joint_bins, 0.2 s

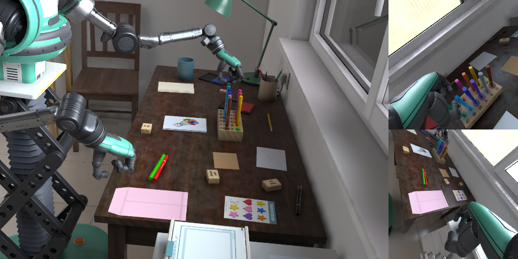R joints -22 43 34 116 76 -80 -43, 348 -401 200, 0 0 -100, 76 65 0, 14, tips 18 26 107, 17 67 108, 7 44 74, -10 40 66, -21 39 60. L joints 44 23 7 55 41 -69 -34, 634 375 170, 3 -15 -99, -96 26 -7, 10, tips 18 -29 106, 18 -65 108, 6 -43 74, -10 -41 66, -22 -39 59. Torso joints 337. Base. Camera 543 -1279 780, -2 90 -44, 100 6 8

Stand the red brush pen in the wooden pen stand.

128 128 128 128 128 128 128 38 128 128 128 128 128 128 128 128 128 128 128 128 128 128 128 132 130 125 136 124 117 137 27 128 128 128 128 128 128 128 128 128 128 128 128 128 128 128 128 128 128 128
